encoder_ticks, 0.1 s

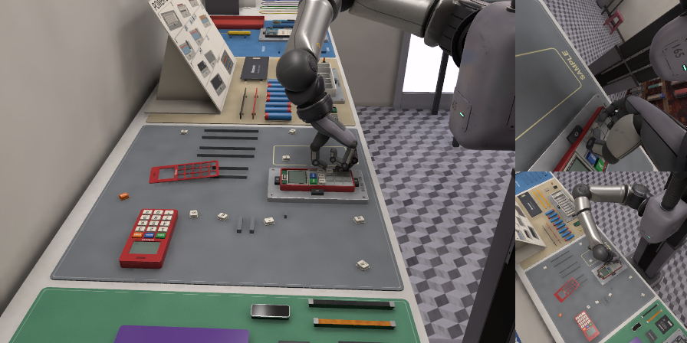R joints 104 34 68 115 125 74 68, 329 -15 24, 16 12 -98, -99 3 -15, 6, tips 15 26 91, 15 53 92, 5 37 58, -8 34 52. Torso joints 728. Base. Camera 417 764 473, 5 -86 -50, -100 -6 -1
3234,2436,2821,3361,3472,2889,2825,6,15,26,91,15,53,92,5,37,58,-8,34,52,728,0,0,2048

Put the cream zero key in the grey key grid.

3235,2437,2822,3362,3472,2890,2826,7,15,26,91,15,53,92,5,36,62,-8,34,55,728,0,0,2048
